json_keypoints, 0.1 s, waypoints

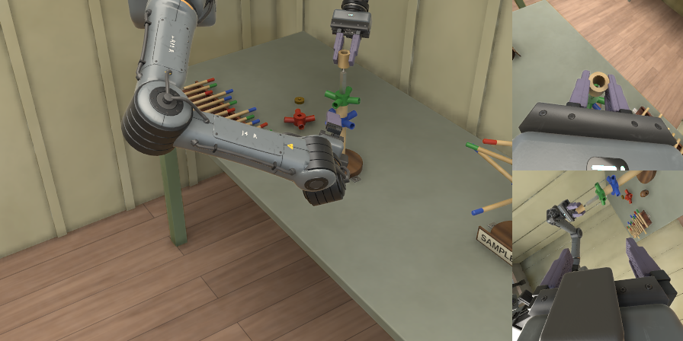R 309 -307 331, 11 98 -18, -33 -14 -93, 94. L 392 44 334, -26 -74 -62, -94 33 0, 28. Base. Camera 167 -1527 1156, 0 80 -59, 100 -2 -3
{"right": {"points": [295.7, -424.5, 353.1, 327.7, -299.4, 384.7, 289.7, -314.8, 278.3]}, "left": {"points": [423.3, 132.4, 408.6, 369.2, 51.7, 334.1, 414.8, 35.6, 334.2]}, "base": [0.0, 0.0, 0.000]}

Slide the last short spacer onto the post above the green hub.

{"right": {"points": [295.6, -424.5, 353.6, 327.6, -299.5, 385.2, 289.6, -314.9, 278.8]}, "left": {"points": [423.7, 133.0, 376.2, 382.9, 46.9, 302.6, 401.8, 40.3, 302.6]}, "base": [-0.2, 0.2, 0.000]}
